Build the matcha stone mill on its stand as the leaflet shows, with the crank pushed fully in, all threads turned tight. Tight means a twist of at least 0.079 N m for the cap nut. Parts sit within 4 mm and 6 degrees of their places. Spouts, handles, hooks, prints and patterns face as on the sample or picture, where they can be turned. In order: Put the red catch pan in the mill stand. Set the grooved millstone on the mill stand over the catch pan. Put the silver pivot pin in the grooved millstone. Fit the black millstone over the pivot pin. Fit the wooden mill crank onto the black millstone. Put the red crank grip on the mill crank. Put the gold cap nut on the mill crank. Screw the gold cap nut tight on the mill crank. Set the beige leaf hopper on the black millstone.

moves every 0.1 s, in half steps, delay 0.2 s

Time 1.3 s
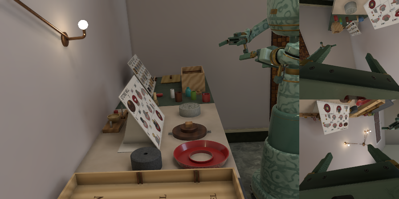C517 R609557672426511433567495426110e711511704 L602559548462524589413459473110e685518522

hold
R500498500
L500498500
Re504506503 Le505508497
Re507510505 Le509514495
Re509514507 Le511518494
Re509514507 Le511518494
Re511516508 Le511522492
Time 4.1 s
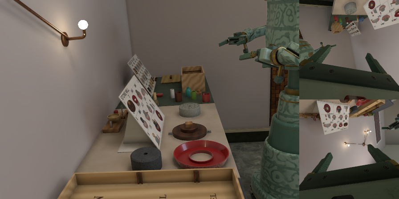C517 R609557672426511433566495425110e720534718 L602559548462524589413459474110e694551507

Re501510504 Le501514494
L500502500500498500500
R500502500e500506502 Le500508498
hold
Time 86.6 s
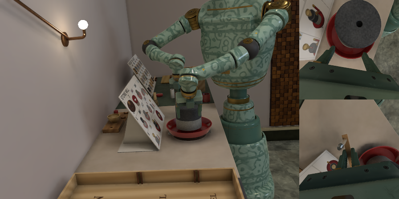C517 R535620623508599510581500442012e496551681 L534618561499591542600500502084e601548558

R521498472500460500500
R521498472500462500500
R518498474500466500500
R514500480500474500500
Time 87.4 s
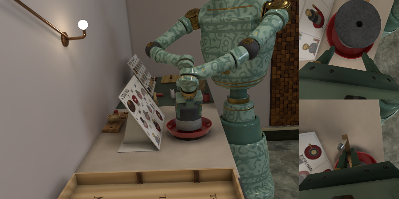C517 R541620613502599513599500484012e500553666 L534618561499591542600500502084e601548558

hold
R501500502500498500500
hold
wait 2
R500498497 L502500506
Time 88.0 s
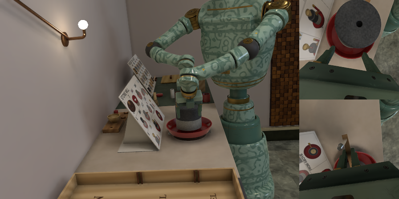C517 R541620613502599513599500485012e501553665 L534618561499591542600500502084e601548558

R499498493 L506500513
R501498489 L508502519
R500498487498502501500 L508502522
R498498486 L508502519
R498498483 L506500519
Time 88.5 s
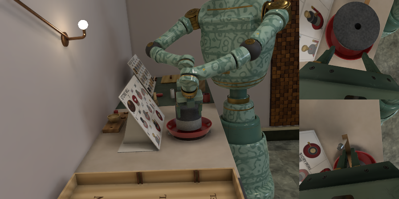C517 R541620611502599513599500485012e501553664 L535618563499591542600500502084e603549557

R498498486 L503500513
R500498487
R501496492
hold
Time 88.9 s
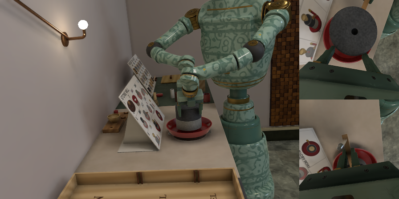C517 R541620609502599513599500484012e502553662 L536618566499591542600500502084e605550555

hold
R499496490
R498496486 L501500507
R498496476
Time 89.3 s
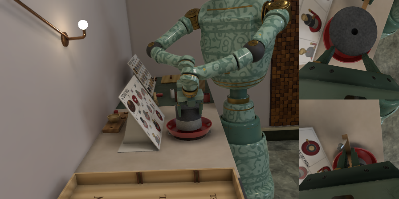C517 R541620608502599513599501484012e502553661 L536618566499591542600500502084e605550555

R495496470497500500500
R495496467 L501500510
R496496464 L500500513
R497496466 L500500516
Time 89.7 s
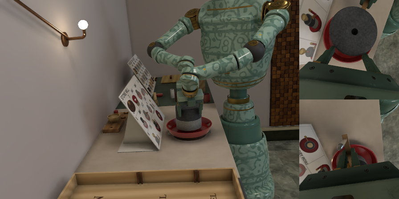C517 R540620604502599513599500484012e503553659 L536618566499591541600500502085e605550555

R497496469 L500500518
R496496474 L500500524
R496496474 L499500527
R495496473 L499500530
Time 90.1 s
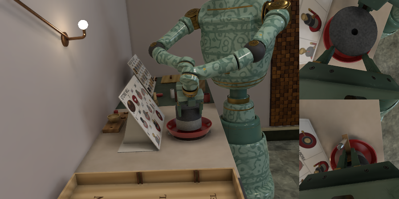C517 R539620599502599514599500484012e505553655 L536618566499591540600500502085e606550554

R495496470 L498500531
hold
hold
hold
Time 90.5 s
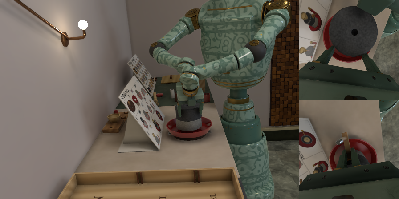C517 R539620598503599516599500484013e506553653 L536618566499592539600500503086e606550554

R496494483 L498500528
R497494487 L498500523
R498494491 L497500515
R499494496 L498500507508504501514
R499494498 L500500497
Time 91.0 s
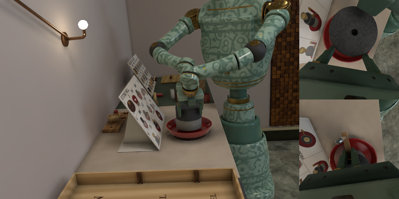C517 R539620598503599515599500484012e506553653 L536618566499592539600500503086e606550554

R500494503 L502500487
L503498482
L501498486
hold
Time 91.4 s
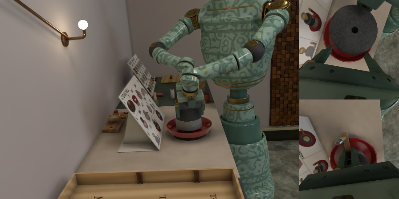C517 R539620598502599513599500484012e506553654 L536619564499591542600500502100e605551555

R501494502 L500498497
hold
hold
hold
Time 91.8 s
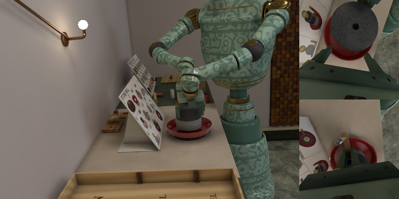C517 R539620598502599513599500484012e505553655 L536618563499590543600500501100e604550556

R498496501497496500500
R494496500497492500500
R492498499497490500500
R490498498498492501500
R494500500
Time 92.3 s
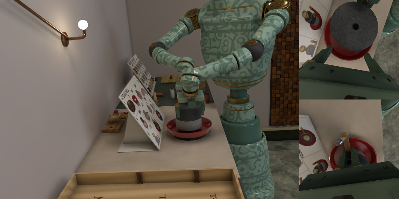C517 R538620598502599513599500488012e505553655 L536618563499590543600500501100e604550556

hold
R498500501500500500500
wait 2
R500500500500500500521 L502474496500500500510
R500496500 L501446492e513472473
